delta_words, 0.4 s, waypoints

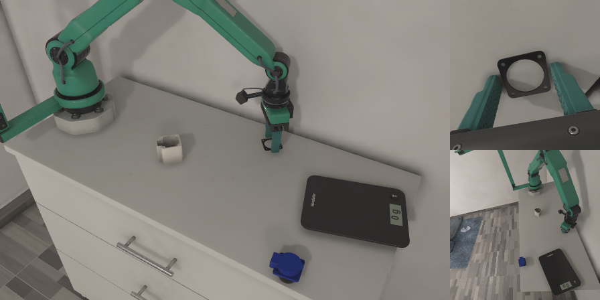R 119 666 861, 0 100 0, -15 0 99, 56. Camera 679, -1 63 78, 100 1 0

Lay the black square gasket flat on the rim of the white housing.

R down 1 close 3
